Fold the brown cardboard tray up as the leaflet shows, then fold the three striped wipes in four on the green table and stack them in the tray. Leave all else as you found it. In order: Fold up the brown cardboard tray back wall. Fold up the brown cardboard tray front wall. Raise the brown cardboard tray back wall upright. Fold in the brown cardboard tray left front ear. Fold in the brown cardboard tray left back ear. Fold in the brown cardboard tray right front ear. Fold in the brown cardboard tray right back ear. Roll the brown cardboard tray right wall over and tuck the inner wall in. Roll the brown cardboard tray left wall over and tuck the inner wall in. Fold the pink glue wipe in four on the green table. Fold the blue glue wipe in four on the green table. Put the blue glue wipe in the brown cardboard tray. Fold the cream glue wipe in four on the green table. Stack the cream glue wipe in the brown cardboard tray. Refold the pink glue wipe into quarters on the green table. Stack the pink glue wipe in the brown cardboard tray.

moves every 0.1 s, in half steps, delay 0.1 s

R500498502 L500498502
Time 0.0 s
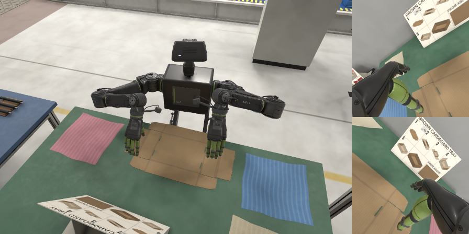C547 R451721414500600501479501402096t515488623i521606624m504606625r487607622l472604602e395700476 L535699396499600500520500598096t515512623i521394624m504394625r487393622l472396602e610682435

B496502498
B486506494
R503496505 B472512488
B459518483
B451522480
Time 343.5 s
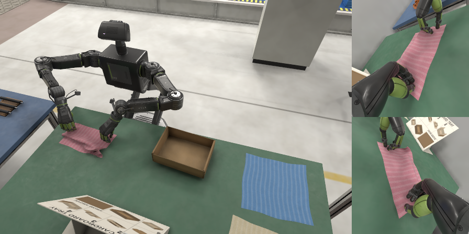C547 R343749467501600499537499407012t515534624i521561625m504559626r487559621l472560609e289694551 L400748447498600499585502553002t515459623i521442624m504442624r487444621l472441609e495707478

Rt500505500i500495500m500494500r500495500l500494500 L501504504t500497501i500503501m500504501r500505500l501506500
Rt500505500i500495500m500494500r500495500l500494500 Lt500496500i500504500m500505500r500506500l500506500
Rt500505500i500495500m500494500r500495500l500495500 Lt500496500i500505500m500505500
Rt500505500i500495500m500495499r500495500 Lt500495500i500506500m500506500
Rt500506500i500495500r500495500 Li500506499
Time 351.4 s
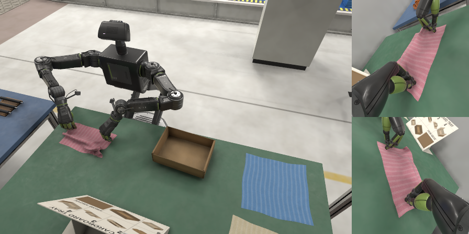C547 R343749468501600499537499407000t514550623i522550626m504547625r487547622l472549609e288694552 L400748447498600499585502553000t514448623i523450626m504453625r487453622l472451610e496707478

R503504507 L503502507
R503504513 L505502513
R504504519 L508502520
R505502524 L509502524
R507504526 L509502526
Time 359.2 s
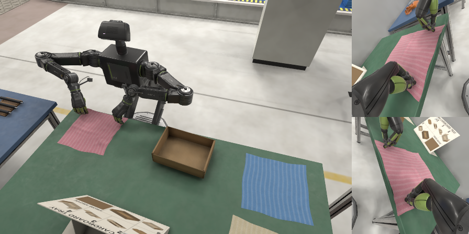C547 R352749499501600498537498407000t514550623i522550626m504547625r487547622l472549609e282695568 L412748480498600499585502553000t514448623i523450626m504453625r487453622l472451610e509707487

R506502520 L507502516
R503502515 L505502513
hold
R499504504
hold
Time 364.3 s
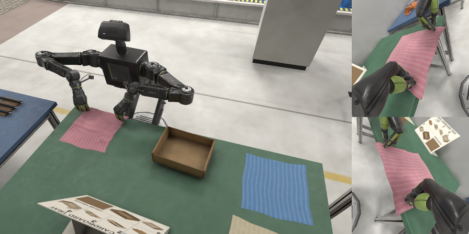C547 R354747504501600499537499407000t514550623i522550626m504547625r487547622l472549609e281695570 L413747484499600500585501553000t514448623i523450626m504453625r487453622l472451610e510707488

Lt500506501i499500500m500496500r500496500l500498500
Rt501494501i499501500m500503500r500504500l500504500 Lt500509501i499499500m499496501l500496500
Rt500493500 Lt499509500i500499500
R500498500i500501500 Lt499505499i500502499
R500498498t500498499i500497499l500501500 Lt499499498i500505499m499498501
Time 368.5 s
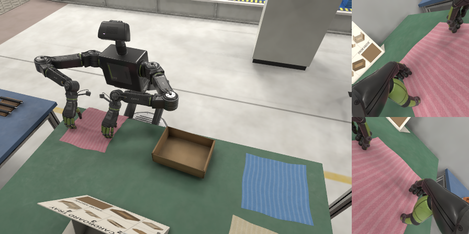C547 R345749477500600499484499401066t515506624i521587625m504587625r487588621l472590609e290692550 L400748459499600499546502589066t515494624i521413625m504412625r487412622l473411609e489705475

hold
R500508502m500500501 Lm501500500
L502506502
R500508502
Lm500501500
Rt501500500 Lt501499500
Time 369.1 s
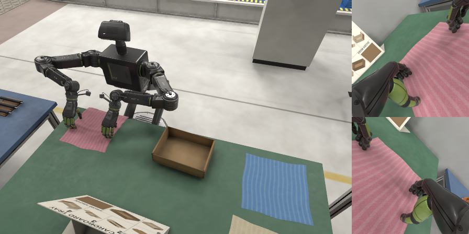C547 R345749477500600499483499401066t515506625i521587625m504587625r487588621l472590609e290692550 L400748459500600499546501589066t515494624i521413625m504413625r487412622l473411609e488706475

hold
Rt501504500i500494500m500495500r500495500l500494500 Lt500495500i500505500m500505500r500505500l500503500
L502506500500500500500l500503500
Ri500494500r500495500l500495500 Lt500495500i500505500m500505500r500505500l500502500
R500506502t500505500i500494500m500495500r500495500l500495500 Lt500495500i500505500m500505500r500505500l499498499
Rm500495500r500495500l500494500 L500506500t500495500i500505500m500505500r500505500l499497498
Ri500495500m500495500r500495500 Lt500499500i500505500m500505500r500505500l499495498
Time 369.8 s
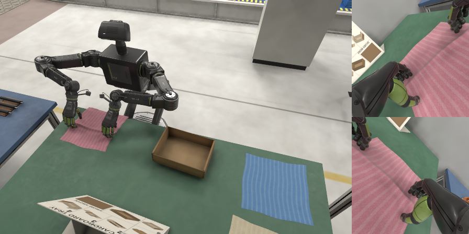C547 R345749477500600500484500401057t514508624i521579625m504581625r487581622l472581609e290692550 L400748459499600499546501589057t515492624i521419625m504419625r487419622l474418611e489706475

Rt501505500i500495500m500495500r500495500l500495500 Li500505500m500505500r500505500l499492498
Rt501505500m500495500r500495500l500495500 Li500505500m500505500r500505500
Rt501505500i500496500m500495500r500495500l500495500 Li500505500m500504500r500505500
Rt501506500i500496500m500495500r500495500l500495500 Li500505500m500504500r500505500
Rt500506500i500496500m500495500r500495500l500495500 Li500505500m500504500r500505500
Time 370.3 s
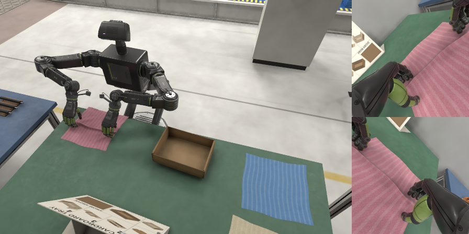C547 R345749477500600500484500401048t515510624i521572625m504574625r487573622l472573609e290692550 L400748458499600499546501589051t514492624i521426625m504426625r487427622l473410609e489706475

Rt500506500i500496500m500496500r500495500l500495500 Li500505500m500504500r500505500
Rt500507500i500496500m500496500r500495500l500495500 Li500505500m500504500r500505500
Ri500496500m500496500r500495500l500495500 L502508502i500505500m500504500r500505500
Rt501507500i500496500m500496500r500495500l500495500 Li500505500m500504500r500505500
Rt501507500i500496500m500496500r500495500l500495500 Li500505500m500504500r500505500
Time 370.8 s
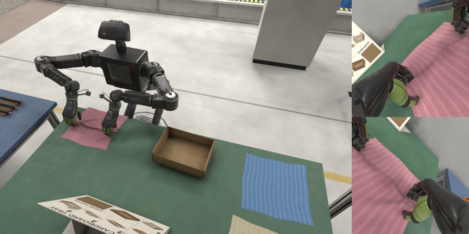C547 R346749477500600500484500401037t514515624i521566625m504567625r487565622l472565609e290692550 L400748458499600499546502589044t514491624i521433625m504432625r487435622l472410609e489706475

Rt501507500i500496500m500496500r500495500l500495500 Li500505500m500504500r500505500
Rt501507500i500496500m500496500r500495500l500495500 Li500505500m500504500r500505500
Rt501507500i500496500m500495500r500495500l500495500 Li500505500m500504500r500505500
Rt500507500i500496500m500495500r500495500l500495500 Li500505500m500504500r500505500
Rt500507500i500496500m500495500r500495500l500495500 Li500505500m500504500r500506500
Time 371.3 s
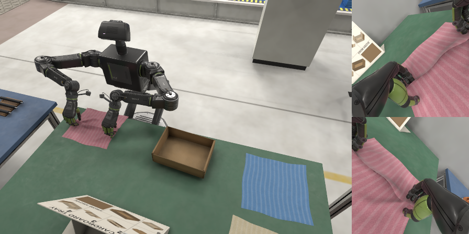C547 R346749477500600500484500401024t515522624i521560625m504561625r487558622l472558609e290692550 L400748458499600499546502589037t514491624i521440625m504438625r488442622l472410609e489706475

Rt500507500i500496500m500495500r500495500l500495500 Li500505500m500505500r500506500
Rt501507500i500496500m500495500r500495500l500495500 Li500505500m500505500r500506500
Rt501508500i500495500m500495500r500495500l500495500 L502506500i500505500m500505500r500506500
Rt501508500i500495500m500495500r500495500 Li500505500m500505500r500505500
Rt500508500i500495500m500495500 Li500505499m500505500
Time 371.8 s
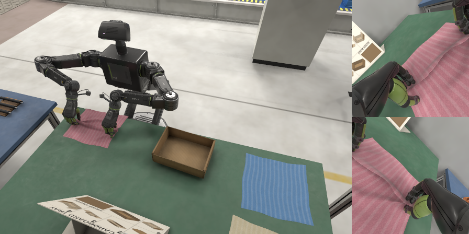C547 R346749477500600500484500401009t515529625i521554625m504553625r487550622l472550609e290692550 L400748458499600499546502589030t514491624i521448626m504445625r488451622l472410609e489706475

Rt500508500i500495500m500495500 Li500505499m500505500
Ri500494499m500495500 Lm500505500
Rt501509498m500497499 Lm500504500
Rt502514496i499493498m501496498 Lt501489500m499500500
Rt502517495i499493498m501495498 Lt501484499i499503498m500500499
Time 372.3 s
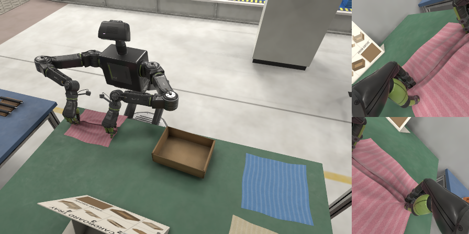C547 R346748477500600499484499401000t514534625i522549625m504549626r487547622l472549609e290692550 L400748458499600499546501589023t514491624i521453625m504453625r488453622l472410609e489706475

Lt501481499i499505498m500501499
Lt501485498i500505498m500503499
L500506500t501491499i500503499
Lt501494499m500503500
Lt500494499
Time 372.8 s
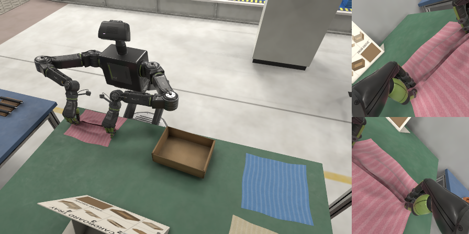C547 R346748477500600499484499401000t515536625i522549625m504549626r487547622l472549609e290692550 L400748459499600499546501589003t515474623i521457623m504455624r488453622l472410609e489706475

Lt501493499
hold
Rt502519493i498491496m500495497 Lt501489498i499504498m500501499
Rt504531486i497484493m500491495 Lt502476492i499511494m501505497l500501500
Rt506544476i497477488m501487493 Lt504464484i498518490m501508495l500502501
R498506502t507543475i497476487m502487492 Lt504464483i498519489m501509495
Rt506544475i496476487 Ll500502501
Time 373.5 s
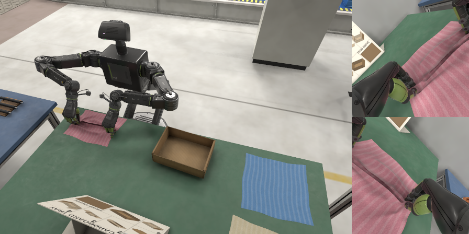C547 R346749477500600499484499401000t515537625i522549625m502548626r487547622l472549609e290692550 L400748459499600499546501589000t515471623i520456623m505456624r488453622l472411609e489706475

Rm502487492 Lt505463483
R500504502 Lt505463482
Lt505462482l500499500
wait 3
R500498502 L502498500
R500492500 L500490500
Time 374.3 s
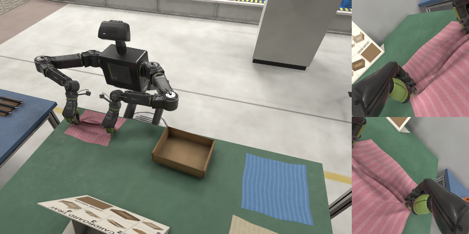C547 R345748477500600499484499401000t515538625i521550625m504548626r487547622l472549609e290692550 L400748459499600499546501589000t516470623i521456623m504456624r488453622l472412610e489706475

R500480498 L500480498
R500470500 L500470498
R500468500 L500466498
R498468498 L498466498
R498468498 L497468495
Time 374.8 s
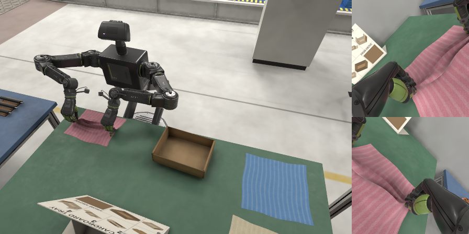C547 R345743476500600499483499401000t515539625i521550625m504548626r487547622l472549609e290690550 L400742458499600499546501589000t516470623i521456624m504456624r488453622l472412610e488703475

R499468496 L497470495
R499468496 L499468496
R499468496 L499468494
R499468496 L499468494
R499470496e506482499 L497470495
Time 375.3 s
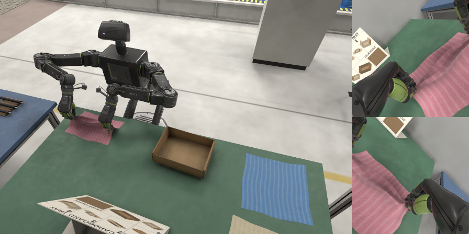C547 R345734475500600499483499401000t515539625i521550625m504548626r487547622l472549609e291687551 L399734456499600499546501589000t516470623i521456624m504456624r488453622l472412610e487700475

R498476498 L497476495
R500482500i496474486 L498482498
R500490500 L500490500
hold
hold
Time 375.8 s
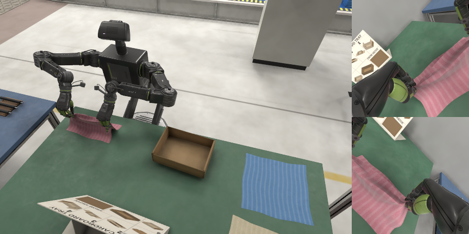C547 R344730474500600499483499401000t515539625i522549625m504548626r487547622l472549609e292684551 L399729455499600499546501589000t516469623i521456624m504456624r488453622l472412610e486697475

hold
hold
R502498502
hold
R501498504
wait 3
R498488498 L500488498
R499478496 L499476496
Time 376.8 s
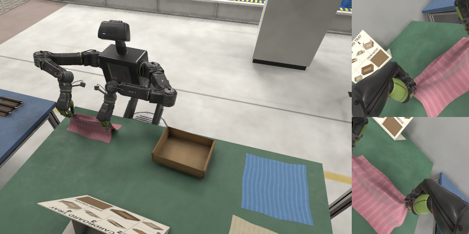C547 R344730474500600499483499401000t515539625i522550625m504548626r487547622l472549609e292684551 L399729455499600499546501589000t516469623i521456624m504456624r488453622l472412610e486698475

R498466491498500502500 L498464491498500502500
R496458489496500501500 L498458489e493476503
R494454489 L499454487498500502500
R494452489496500499500 L497454487496500501500
R495456487496500501500 L495458485
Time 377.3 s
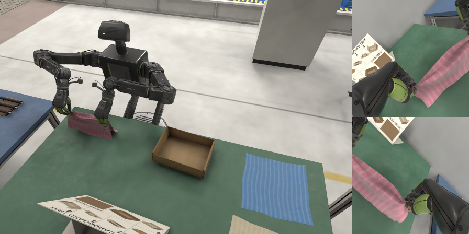C547 R343721471500600498484498401000t515539625i522550625m504548626r487547622l472549609e293681551 L398720452499600498546503589000t516469623i521456624m504456624r488453622l472412610e485693475

R493462484 L494462482498500502500
R492470478498500502500e510486494 L493468476498500502500
R490476471e510490490 L492474472498500502500
R489482467498500500500e511496486 L489482467498500502500
R488488463496500499500 L488488463
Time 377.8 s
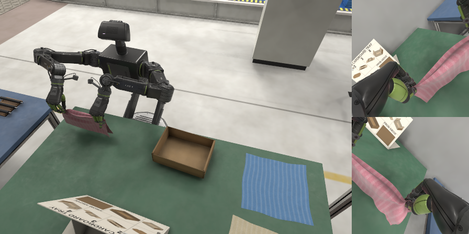C547 R341712465499600495484495401000t515539625i522549625m504548626r487547622l472549609e295678549 L396711445498600496546505589000t516469623i521455624m504456624r488453622l472412610e481689475

R486492460 L488492461498500502500
R486494458 L486494460
R486494458 L486494458
R486492458498500502500 L486494458498500502500
R486494458 L486494460
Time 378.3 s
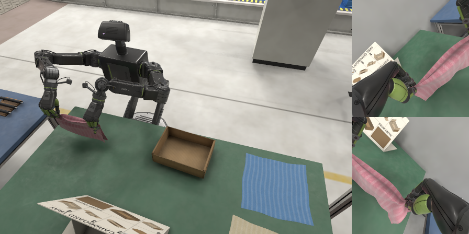C547 R337710454499600494484494402000t515539625i522549625m504548626r487547622l472549609e299679543 L393709434497600495546506588000t516469623i521455624m504456624r488453622l472412610e476690473

R488494459496500501500 L486494460496498501500
R486492458 L486492458
R486492460e521498478 L486494460e474492498
R490496469 L491494467
R492494478 L492494478
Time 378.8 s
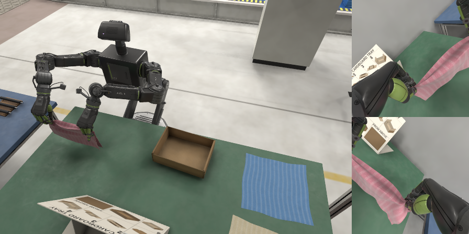C547 R333709442498600493484492402000t515539625i522550625m504548626r487547622l472549609e304679537 L389708422496600493545508589000t516469623i521455624m504456624r488453622l472412610e469689472

R496496491498500500500 L496496489
hold
hold
hold
L502498502
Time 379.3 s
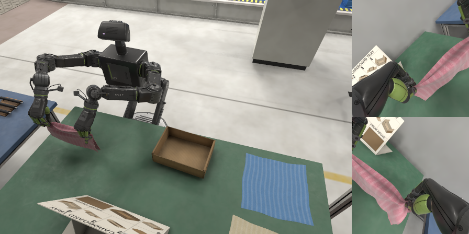C547 R332709439498600492484492402000t515539625i522550625m504548626r487547622l472549609e306679535 L387708419496600493545508589000t516469623i521455624m504456624r488453622l472412610e467689472

hold
hold
hold
hold
hold
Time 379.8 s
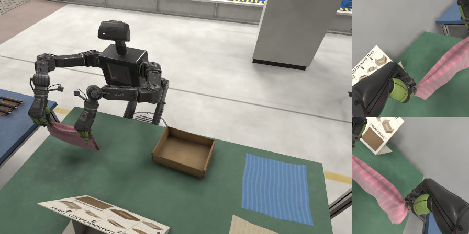C547 R332709438498600492484491402000t515539625i522550625m504548626r487547622l472549609e306679535 L388708419496600493545508589000t516469623i521455624m504456624r488453622l472412610e467689472

hold
hold
hold
hold
hold
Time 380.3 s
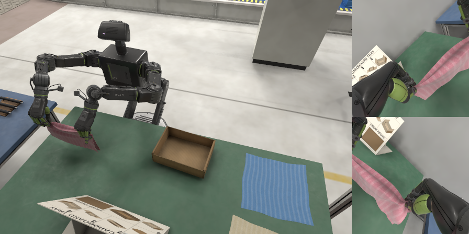C547 R332709439498600492484491402000t515539625i522550625m504548626r487547622l472549609e306679535 L388708419496600493545508589000t516469623i521455624m504456624r488453622l472412610e467689472

hold
hold
hold
R502504502 L501504504
R502514502 L501512504
R501524504 L501522504500502500500
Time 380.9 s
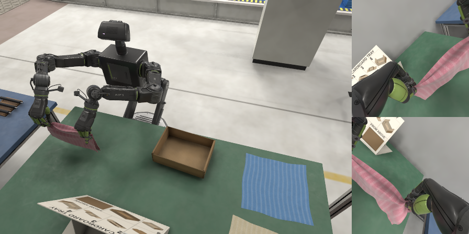C547 R332710439498600492484491402000t515539625i522550625m504548626r487547622l472549609e306680535 L388709419496600493545508589000t516469623i521455624m504456624r488453622l472412610e467689472

R503528505 L503528507
R502528509 L504530511498500502500
R503528513498502500500 L505528515
R506522520496502499500 L506522520498500502500
R509518526496500501500 L509518524498500502500
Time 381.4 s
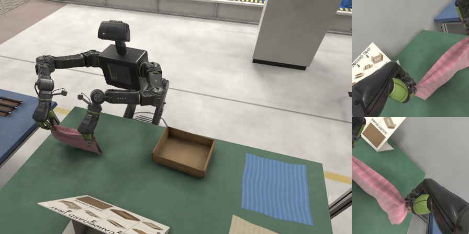C547 R333718440499600491483491402000t515539625i522550625m504548626r487547622l472549609e303683536 L388717421495600491546510588000t516469623i521455624m504456624r488453622l472412610e471693472

R510516529496500501500 L510516529496502501500
R510516531496500501500e483500521 L511514533496500501500
R510514531496500501500 L509514533498500502500
R508514530496500501500 L510516531497500503500
R508516528494500501500 L510516529495500503500
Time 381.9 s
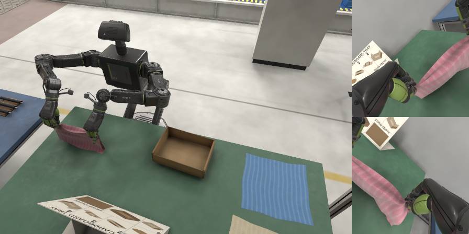C547 R335722448497599486483486402000t515539625i522549625m504548626r487547622l472549609e298684541 L391722429494599488546513588000t516469623i521455624m504456624r488453622l472412610e477696472

R508518528494500501500 L510518529495500503500e523506505
R508520528494500501500 L510520529493500503500
R508520528494500501500 L508520528493500503500
R508522528496500501500 L509522526495500503500
R508522528496500501500 L509520526495500503500
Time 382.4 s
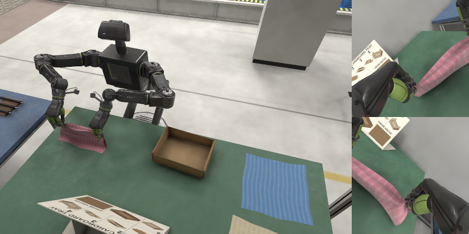C547 R338728455497598480483480403000t515539625i522549625m504548626r487547622l472549609e293686546 L393727436491598482545520587000t516469623i521455624m504456624r488453622l472412610e484699474

R508520528494500501500 L511520527495500503500
R511520527494500501500 L510520529495500503500
R509520526494500501500 L510520529493500503500
R509520526492500500500 L508520528493500503500
R508520528492500500500 L508520528493502503500
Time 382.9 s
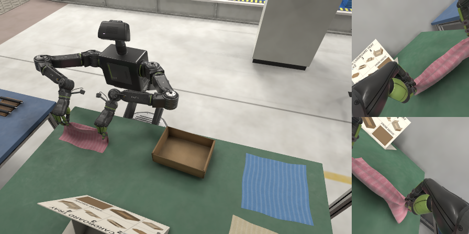C547 R340734462496597475484474405000t515539625i522549625m504548626r487547622l472549609e290690550 L396733443488597477545526586000t516469623i521455624m504456624r488453622l472412610e489703475

R508520530494500501500 L510518529493500503500
R508518528493500503500 L510520529493500503500
R510520529491500502500 L510520529493500505500
R510520529492500500500e494514509 L510520529493500505500e513510505
R508518528492500500500e491512512 L508518528493500505500
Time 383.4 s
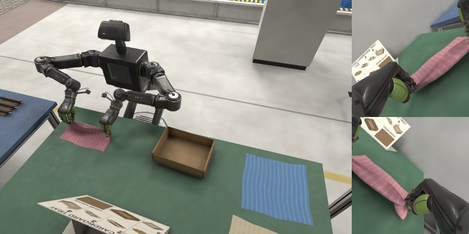C547 R342740469494594468484467407000t515539625i522549625m504548626r487547622l472549609e287695553 L398739450485594471544533584000t516469623i521455624m504456624r488453622l472412610e493708477

R508516528492500500500e494514509 L510516529493500503500
R510518531492500500500e494514509 L510516531493500503500
R510514531491500502500e494516507 L509514533493500503500
R510510531493500503500e495518505 L511510533493500503500
R509506526496500501500e497512503 L509506526495500503500
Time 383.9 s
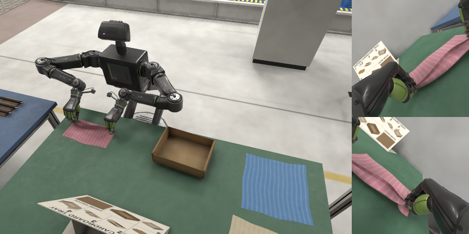C547 R345745477493592460485460410000t515539625i522549625m504548626r487547622l472549609e286699556 L400744458482592464543540581000t516469623i521455624m504456624r488453622l472412610e495711478

R506506520496500501500e500506502 L506506518497500503500
R504502511 L504502511
hold
hold
hold
Rt505538479i496479489m501490494r500502500l499502500 Lt504467485i498516491m501505496r499497500
